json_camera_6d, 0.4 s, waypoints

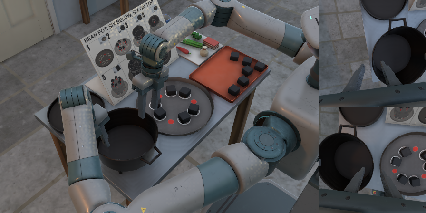R -41 13 1201, -9 74 67, 66 -46 59, 54. L -196 139 1086, 9 60 80, 66 -63 40, 54. Base. Camera 1040, 0 -67 -74
{"right": {"position": [-0.041, 0.013, 1.201], "rotation": [-0.742, -0.497, 0.451, 0.665, -0.457, 0.591], "gripper": 0.054}, "left": {"position": [-0.196, 0.139, 1.086], "rotation": [-0.742, -0.492, 0.454, 0.664, -0.632, 0.400], "gripper": 0.054}, "base": [0.000, 0.000, 0.000]}

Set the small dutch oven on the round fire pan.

{"right": {"position": [-0.046, 0.053, 1.237], "rotation": [-0.742, -0.500, 0.448, 0.664, -0.454, 0.594], "gripper": 0.054}, "left": {"position": [-0.191, 0.171, 1.128], "rotation": [-0.742, -0.491, 0.455, 0.663, -0.634, 0.398], "gripper": 0.054}, "base": [0.000, 0.000, 0.000]}
